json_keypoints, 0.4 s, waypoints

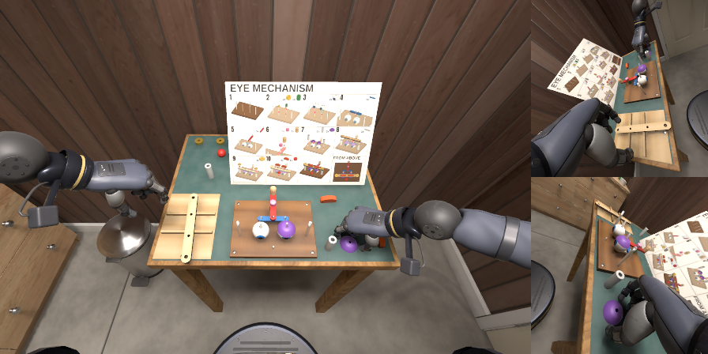R 375 -222 877, 0 0 -100, 50 87 0, 32, tips 15 14 124, 15 79 126, 6 43 74, -10 40 66, -21 39 60. L 388 251 1033, 0 0 -100, -50 87 0, 32, tips 15 -14 125, 15 -79 126, 6 -43 74, -10 -40 66, -22 -39 59. Base. Head 0 52. Camera 125 0 1471, 61 0 -79, 0 -100 0
{"right": {"points": [374.6, -222.0, 997.0, 361.8, -244.7, 877.0, 387.8, -199.7, 877.0], "thumb": [15.4, 14.0, 124.3], "index": [15.0, 78.8, 125.6], "middle": [6.4, 43.1, 74.1], "ring": [-10.0, 40.0, 65.7], "little": [-21.3, 39.5, 59.5]}, "left": {"points": [387.2, 251.1, 1153.3, 374.5, 273.8, 1033.2, 400.7, 228.5, 1033.3], "thumb": [15.0, -13.9, 124.8], "index": [14.9, -78.9, 125.6], "middle": [6.2, -43.5, 73.9], "ring": [-10.1, -40.4, 65.9], "little": [-21.6, -38.9, 59.3]}, "base": [0.0, 0.0, 0.000], "head": [0.001, 0.909]}

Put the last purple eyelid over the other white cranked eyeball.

{"right": {"points": [374.6, -221.8, 996.3, 363.9, -241.0, 876.4, 385.7, -203.1, 876.3], "thumb": [15.4, 20.0, 124.3], "index": [15.0, 73.8, 125.6], "middle": [6.3, 43.1, 74.2], "ring": [-9.9, 40.0, 65.0], "little": [-21.0, 39.5, 59.6]}, "left": {"points": [387.2, 251.2, 1153.2, 374.4, 274.1, 1033.1, 400.8, 228.2, 1033.2], "thumb": [15.1, -13.7, 124.8], "index": [15.0, -79.1, 125.6], "ring": [-10.2, -40.6, 65.8], "little": [-21.0, -39.1, 58.6]}, "head": [0.000, 0.907]}
